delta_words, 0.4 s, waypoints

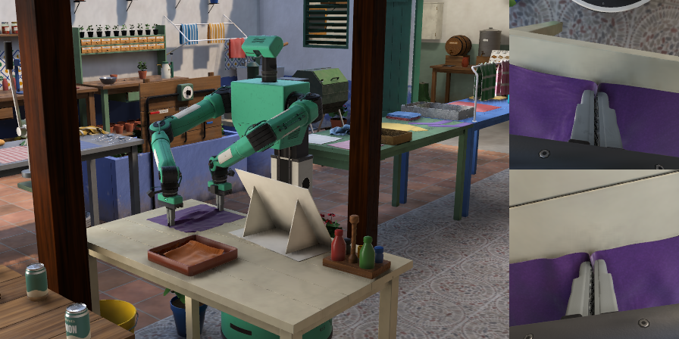R -358 871 2636, 0 100 1, -72 -1 69, 2. L -161 870 2839, 1 100 0, 72 0 -70, 2. Base. Camera 887, 0 24 97, 100 1 0

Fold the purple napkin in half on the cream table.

R right 5 up 42 near 4 tipaway 0 open 3 L right 4 up 42 near 3 tipright 1 close 2 B500500500
